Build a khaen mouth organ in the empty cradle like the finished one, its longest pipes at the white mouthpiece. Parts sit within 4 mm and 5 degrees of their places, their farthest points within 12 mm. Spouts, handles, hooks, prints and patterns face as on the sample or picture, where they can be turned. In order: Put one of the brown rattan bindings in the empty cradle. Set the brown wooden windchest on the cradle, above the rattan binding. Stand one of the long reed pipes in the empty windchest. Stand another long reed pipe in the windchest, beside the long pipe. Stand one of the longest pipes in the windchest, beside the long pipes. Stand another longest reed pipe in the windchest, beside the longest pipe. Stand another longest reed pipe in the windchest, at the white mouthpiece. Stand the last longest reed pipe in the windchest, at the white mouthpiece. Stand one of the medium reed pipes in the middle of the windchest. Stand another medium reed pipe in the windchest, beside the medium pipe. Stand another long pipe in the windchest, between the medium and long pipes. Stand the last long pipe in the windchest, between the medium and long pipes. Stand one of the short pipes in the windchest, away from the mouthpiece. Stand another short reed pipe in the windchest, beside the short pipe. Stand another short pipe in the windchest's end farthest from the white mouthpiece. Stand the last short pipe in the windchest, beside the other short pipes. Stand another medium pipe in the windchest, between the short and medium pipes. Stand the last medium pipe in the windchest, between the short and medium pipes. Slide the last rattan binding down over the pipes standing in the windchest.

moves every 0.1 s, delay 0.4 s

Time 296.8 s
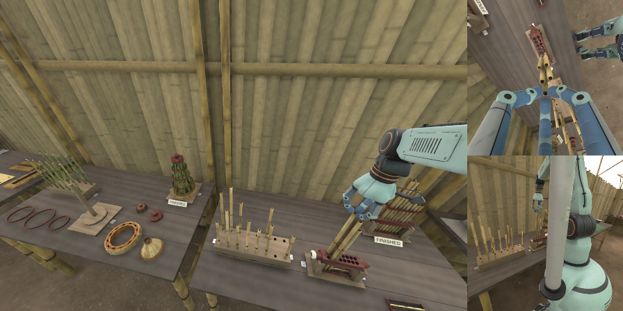C534 R601609332498600499409498458012t500487645i511507646m487508646e564520258 E511534

Rt500504500i497498500m503498500
R500501500m505498500
R500502500t500505500i497498500m505498500
R500502500t500504500i496498500m504498500
Rt500504500i496498500m505497500
R500504500t500504500i496498500m505497500
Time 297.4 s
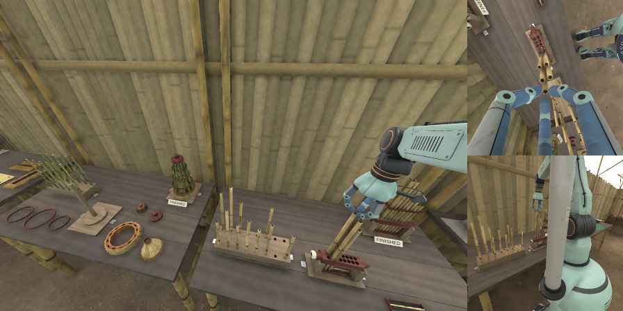C534 R601609332498600499409498458014t500485646i513508646m487507647e564520258 E511534

R500508500t500504500i496497500m504497500
R500510500t500501500i499499500m502498499
R500511500t500506496i493496495m509495494
R500511500t500506496
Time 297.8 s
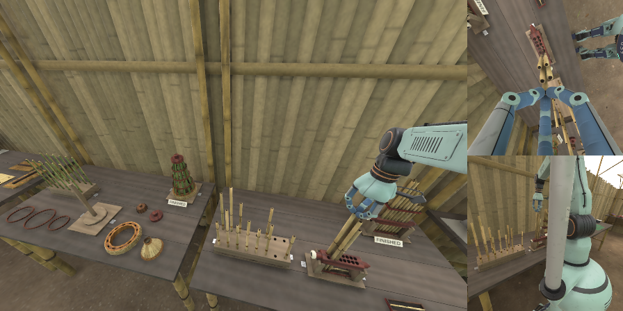C534 R601609332498600499409498458001t500492646i508505647m493505647e565520258 E511534

R500510500t500507497i492495496m509495495
R500507500
hold
hold
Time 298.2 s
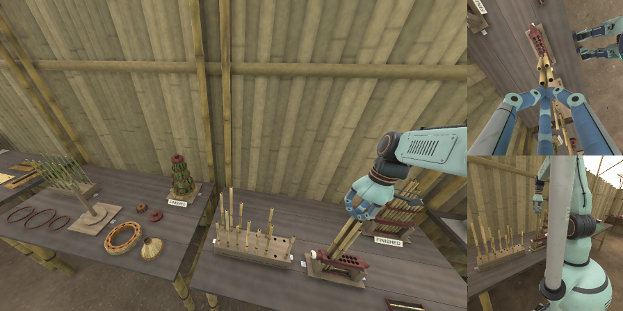C534 R601613332498600499409498458000t500493646i507504646m494504647e565521259 E511534

hold
R500495500t500504498i494497497m507496496
R498487500t500496499i502501498m498501498
R489488503500502500500t500486500i511506500m489506500
R479494507500505500500t500486500i514508500m486508500
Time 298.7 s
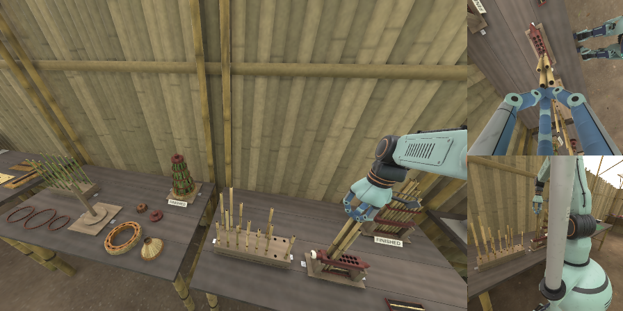C534 R601614332498600499409498458000t500493647i507504647m494504647e565521259 E511534

R466498511500508500500t500488500
R455500514500510500500t500494500
R449501516500512500500
R448500517500512500500
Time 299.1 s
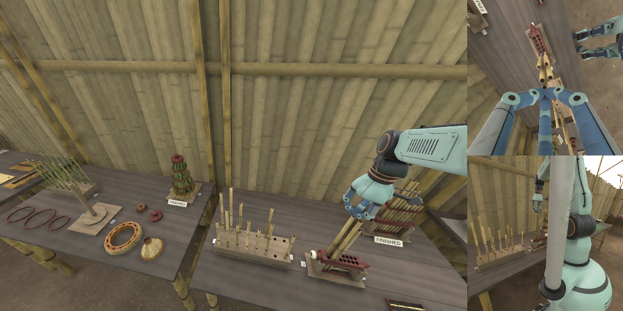C534 R597610333498600499408498460012t500485646i512507646m489506646e563520258 E511534

R449500517500512501500
R448501517500512501500
R448501517500512500500
R449501517501512500500
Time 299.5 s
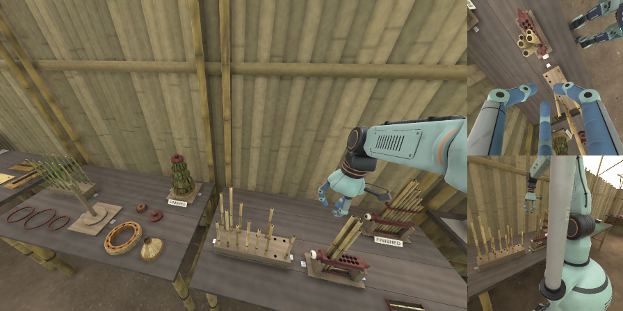C534 R578610339499600499403499475031t500476647i521512646m480512647e558520260 E511534

R448501517501512501500
R448501516500512501500
R449500517500512500500
R448500517500512500500
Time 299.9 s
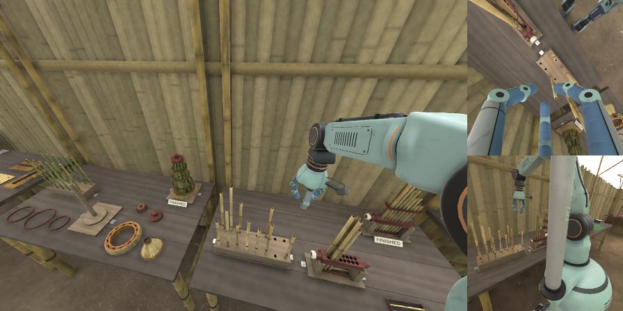C534 R558611345499600499400499490032t500476647i521512646m480512647e553521263 E511534

R448501517500512501500
R449501517500511501500
R448501517500512500500
R450501516501512500500
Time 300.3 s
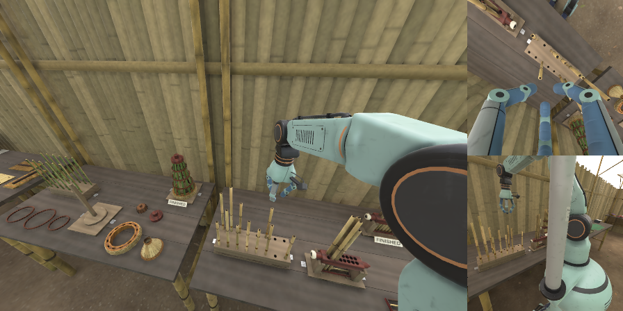C534 R535611353500600500400500509032t500476647i521512646m480512647e546525270 E511534

R455501515501510500500
R464501512500508500500
R476504508500505501500
R488506504500503501500
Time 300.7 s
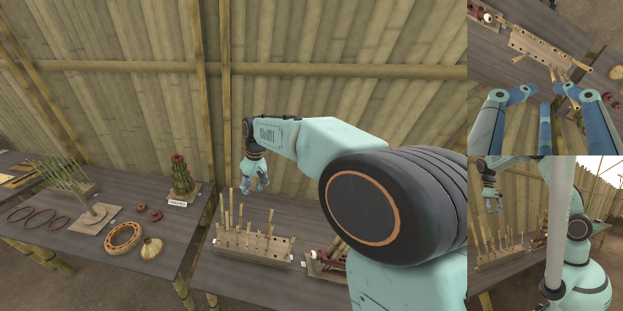C534 R509611361500600500404500529032t500476647i521512646m480512647e533534280 E511534

R496503501
hold
hold
hold
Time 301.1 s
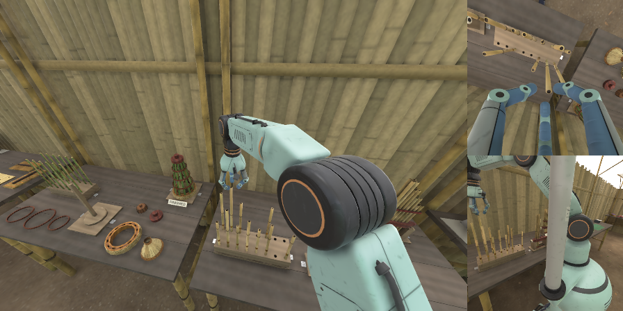C534 R496612366500600500408500539032t500476647i521512646m480512647e528541285 E511534

hold
R501505501t500505500i496498500m505497500
R501510501
R500511500t500505500i496498500m505497500
R500510500t500505500i496498500m505497500
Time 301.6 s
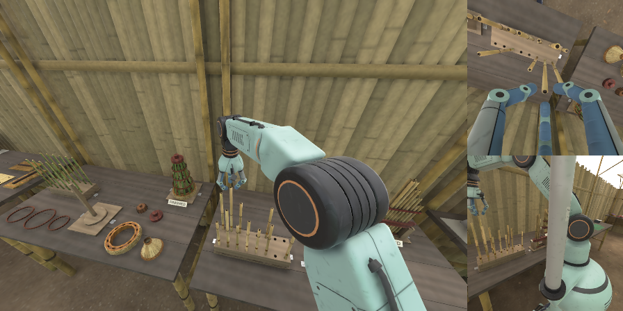C534 R495613366500600500408500540032t500476647i521512646m480512647e527541286 E511534

R500506500t500505500i496498500m505497500
Rt500505500i496498500m505497500
Rt500505500i496497500m505497500
Rt500505500i496497500m505497500
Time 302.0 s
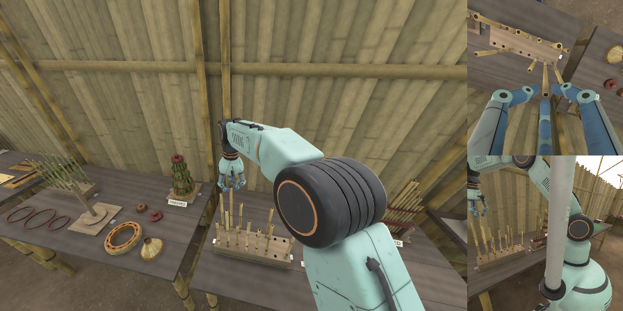C534 R495616366500600500408500540023t500481647i518510647m484509647e527541286 E511534

Rt500505500i496497500m506497499
R500499500t500504498i495497497m506496496
R500491500t500511494i485492491m515491490
R500481500t500517489i477487484m522487483
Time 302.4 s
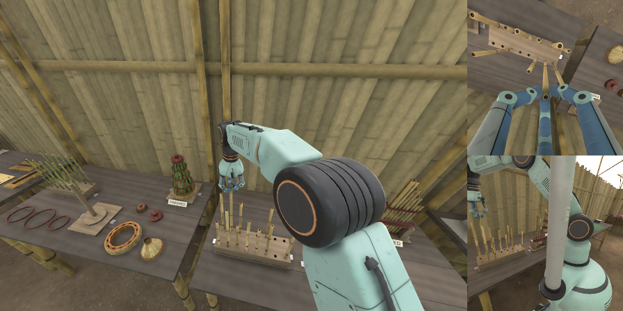C534 R495618366500600500408500539011t500487647i513508647m489506647e527541286 E511534

R500470500t500518488i476487483m523487482
R500463499i477487483
R502466496t500517490
R505472491
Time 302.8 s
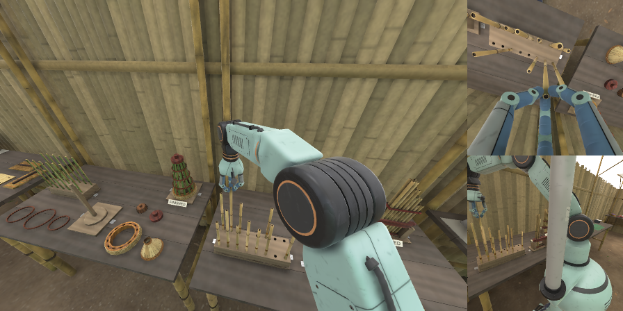C534 R496616366500600500408500539007t500489647i512507647m491505647e527541286 E511534

R511482481
R519489472
R530492472t500512493i484490489m516492489
R539492476500501500500i483489489m517492489
